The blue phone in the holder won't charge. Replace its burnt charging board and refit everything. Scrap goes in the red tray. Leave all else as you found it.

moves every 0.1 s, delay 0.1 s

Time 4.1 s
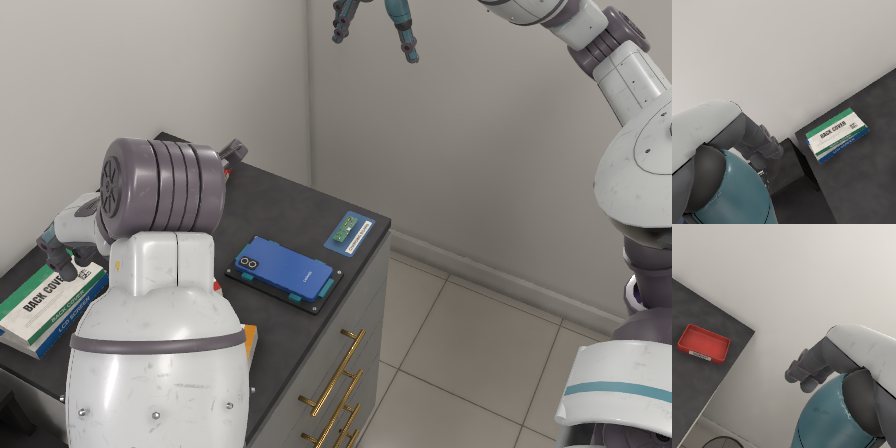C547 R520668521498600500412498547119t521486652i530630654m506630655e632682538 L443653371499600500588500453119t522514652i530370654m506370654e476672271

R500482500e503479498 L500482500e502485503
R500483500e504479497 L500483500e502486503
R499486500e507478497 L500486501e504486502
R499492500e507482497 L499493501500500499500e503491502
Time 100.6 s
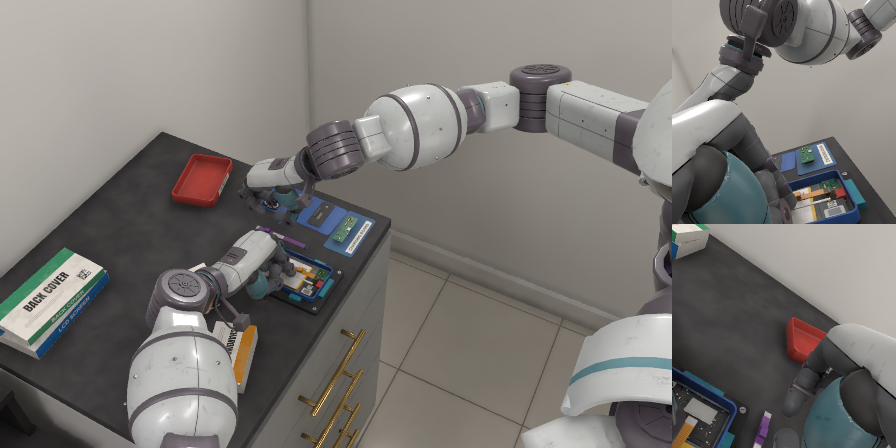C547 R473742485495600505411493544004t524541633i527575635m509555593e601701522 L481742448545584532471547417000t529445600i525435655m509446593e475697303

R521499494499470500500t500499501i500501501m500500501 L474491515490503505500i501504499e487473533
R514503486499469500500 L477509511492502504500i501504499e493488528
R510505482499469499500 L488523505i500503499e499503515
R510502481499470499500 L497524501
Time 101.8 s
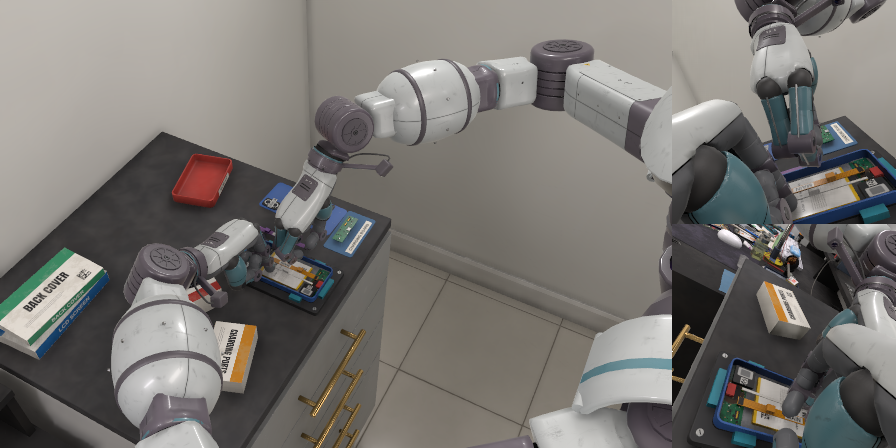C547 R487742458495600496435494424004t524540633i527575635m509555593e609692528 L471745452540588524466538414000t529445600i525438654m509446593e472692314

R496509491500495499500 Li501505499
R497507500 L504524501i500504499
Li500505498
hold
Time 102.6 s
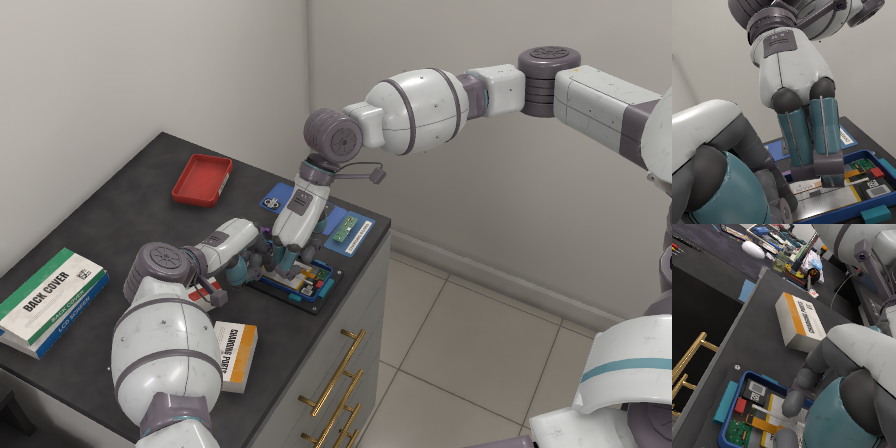C547 R486744454496600496441494419004t524540633i527575635m509555593e603694526 L471745452540588523466538414000t529445600i526439654m509446593e472692315

hold
R497501502 Li501506498
hold
Li501507498
hold
R498503502
R497507502 Li501507497
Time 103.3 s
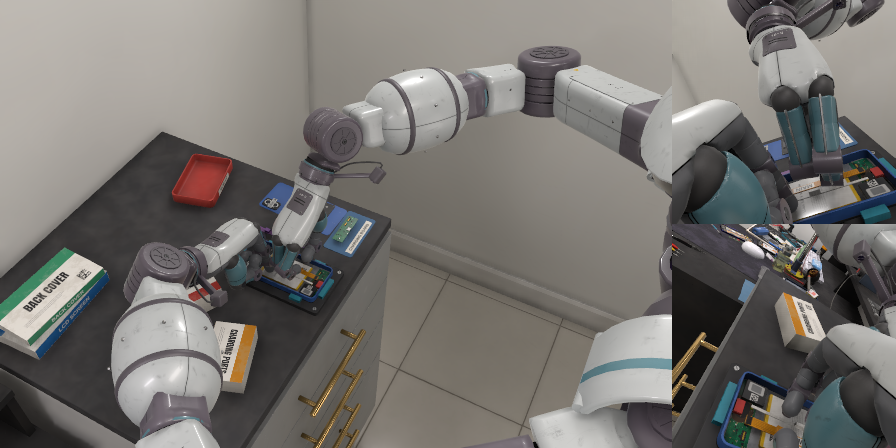C547 R486743454496600496441494419004t524540633i527575635m509555593e603694526 L471745452540589523466538414000t529445600i526439654m509446593e472692315

R497510502 Li501507497
R497509502 Li501508497
R498507502 Li501506498
hold
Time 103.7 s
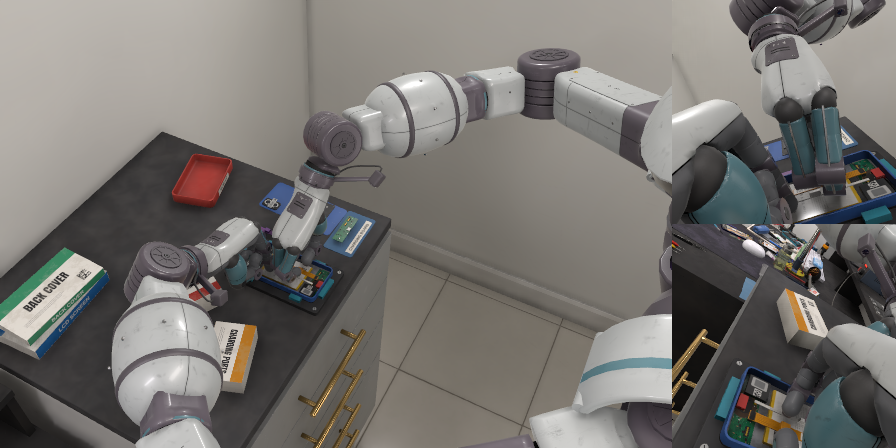C547 R486746454496600496441494419004t524541633i527575635m509555593e603695525 L471745452540589523466538414000t529445600i526439654m509446593e472692315

Li501508497
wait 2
Rt500503500i500497500
Rt500505500i500495500 Li501509497
Ri500495500
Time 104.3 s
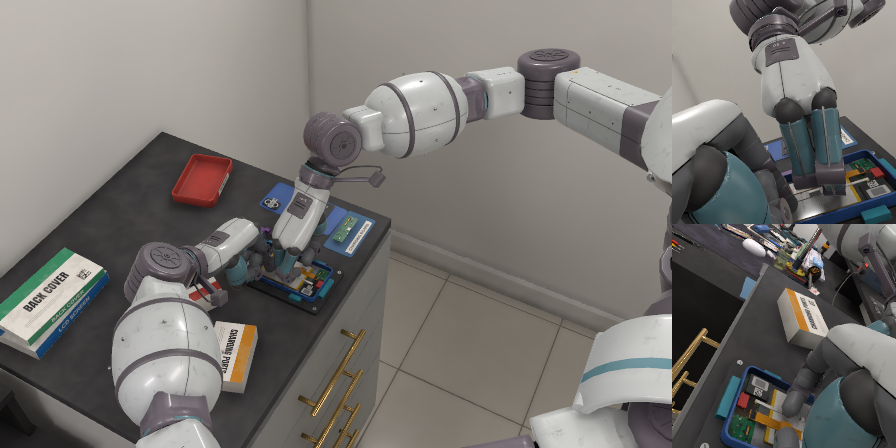C547 R486746454496600496441495419003t524542633i527575636m509555593e603695525 L471745452540589523466538414000t529445600i526440654m509446593e472692315

Rt500503501i501495500
Rt500502501i501495500 Li501507497
Rt500503500i500500499 Li501509497
Rt500504500
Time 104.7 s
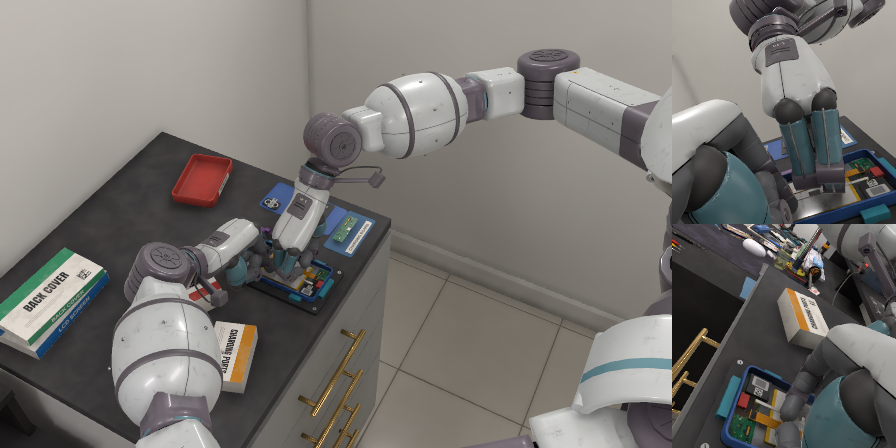C547 R486746454496600496441494419000t524547633i527570637m509555593e603695525 L471745452540589523466538414000t529446600i526440654m509446593e472692315

Rt501503498i501495497
Rt502510494i503486493m500500497 Li501508497
Rt503517489i504478487m500499496
Rt503521487i504476485
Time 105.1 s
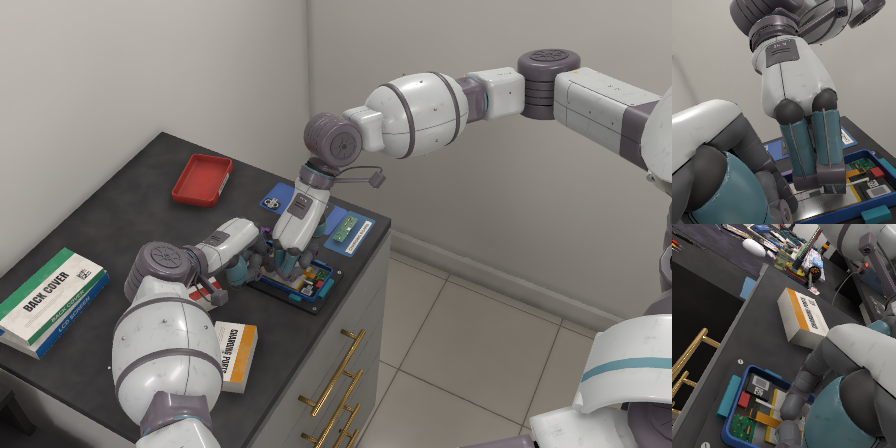C547 R486746454496600496441494419000t525548633i529570636m509555591e603695525 L471745452540589523466538414000t529446600i526440654m509446593e472692315

Rm500500496
Rm500500496
Rm500500496 Li502509497
Rm500500496
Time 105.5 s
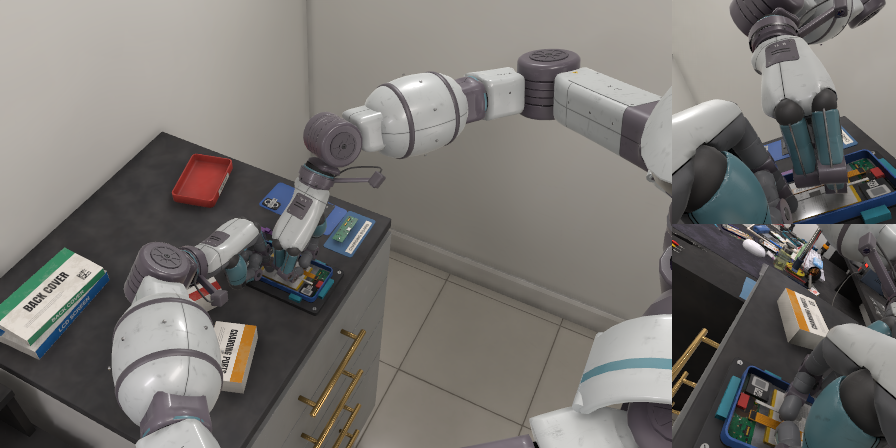C547 R486746454496600496442494419000t524548634i528570636m509554586e603695525 L471745452540589523466538414000t529445600i526440654m509446593e472692315

R498503502
R498500502t504522486m500500496 Li501508497
R498497502
R498495502m500501497 Li501509497
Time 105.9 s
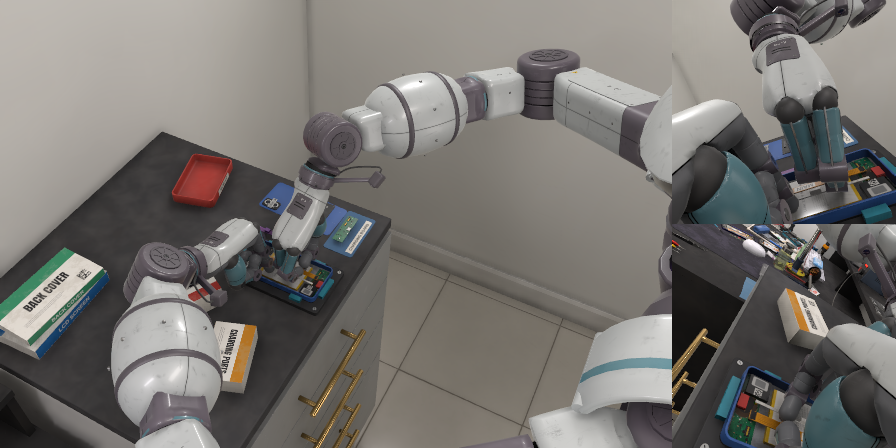C547 R486746454496600496441494419000t524548634i528569637m509554582e603695525 L471745452540589523466538414000t529446600i526440654m509446593e472692315

R498491502 Li501509497
R498492502
R497494501 Li500507497
R497498501
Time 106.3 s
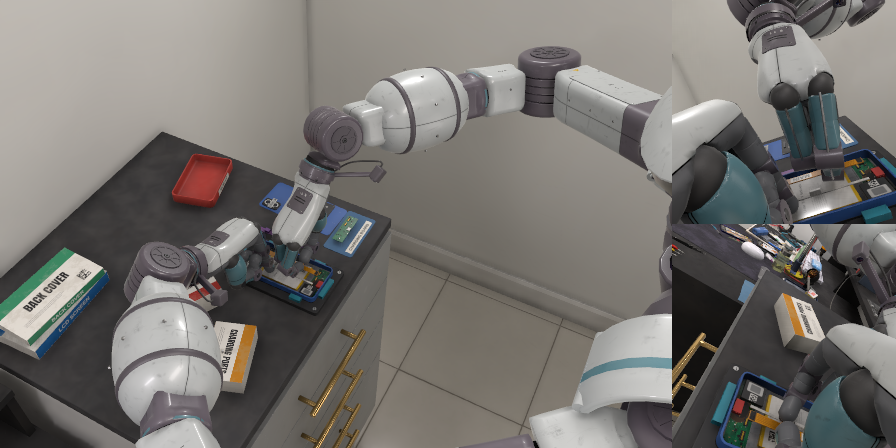C547 R486742454496600496441494419000t524547634i528569637m509555580e603693526 L471745452540589523466538414000t529446600i526440654m509446593e472692315

Li500506498
R498503502499500499500
hold
Li501507497
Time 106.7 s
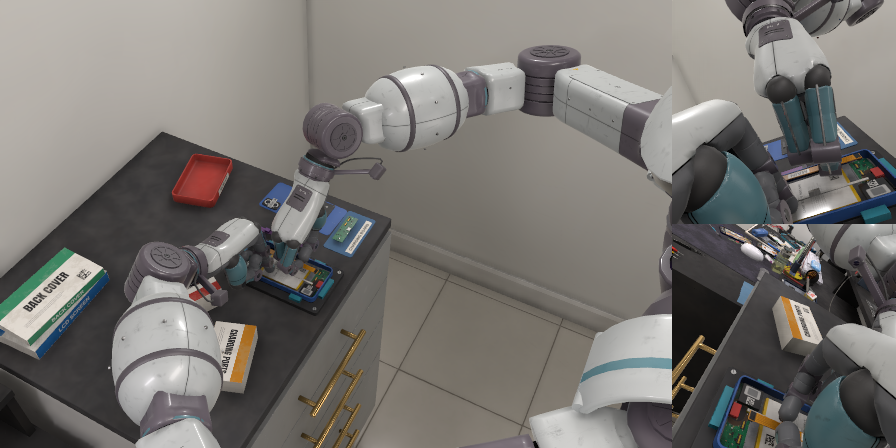C547 R486741454496600496441494419000t524547634i528569637m509555580e603693526 L471745452540589523466538414000t529446600i526440654m509446593e472692315

hold
Li501508497
Li501508497
hold
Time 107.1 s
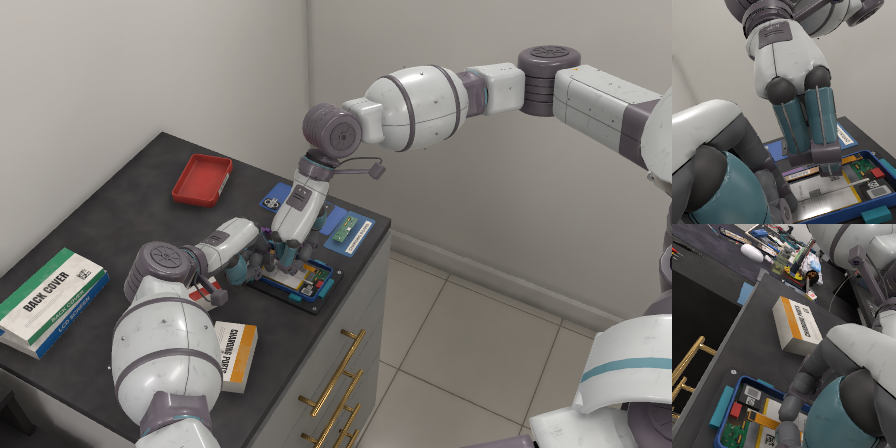C547 R486741454496600496441494419000t524547634i528569637m509555580e603693526 L471745452540589523466538414000t529445600i526440654m509446593e472692315

Li501509496
hold
Li501510496
R498503503t504521486i504478485m500501499 Li501507497
R498503511t503518489i503482488 Li501507497
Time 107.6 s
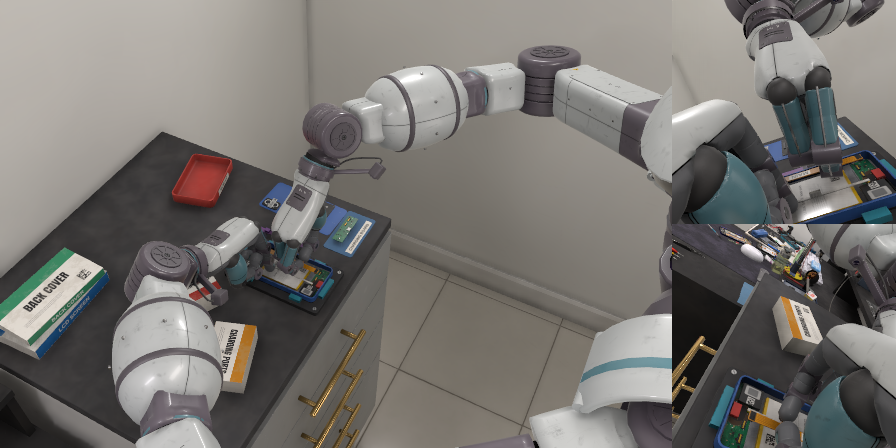C547 R486741454496600496441494419000t524547634i528569637m509555580e603693526 L471745453540589523466538414000t529445600i526440654m509446593e472692315

R498502522t503515490i503484489 Li501508497
R499502535t502514492i502485491e512494506 Li501507498
R500503544t502512492i502486491e514494506 Li501508497
R500503547t502511493i500488492e514495505 Li501510496
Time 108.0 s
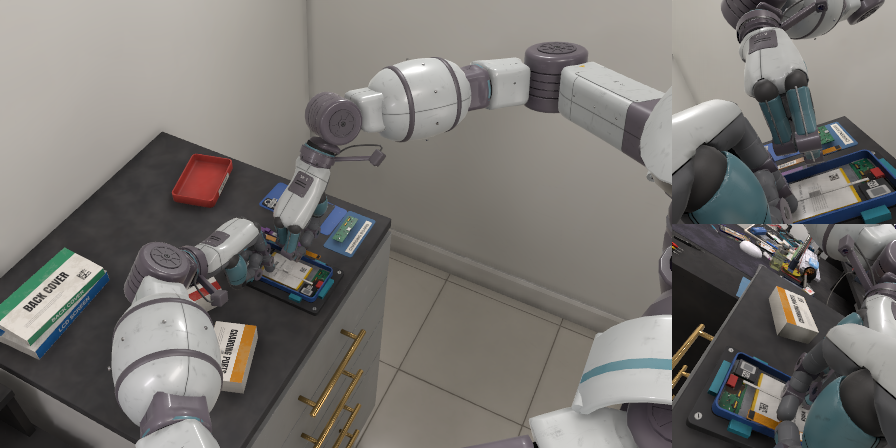C547 R487741467496600495442494419000t524548633i532568637m509556579e607692528 L471745452540589523466538414000t529446600i526439654m509446593e472692315

R500506544e512496504
R500512530t504511494i502489493
R499519514
R497518503
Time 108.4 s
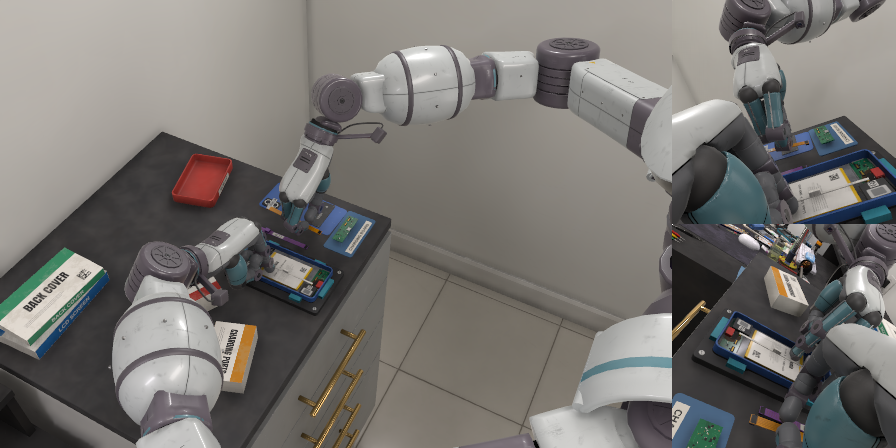C547 R488745480496600495442494419000t523546633i527569637m509556579e611692528 L471745452540589523466538414000t529446600i526441653m509446593e472692315

R497514501i502490494
R498510501t503511495
R498509501 Li501508497
R498507501
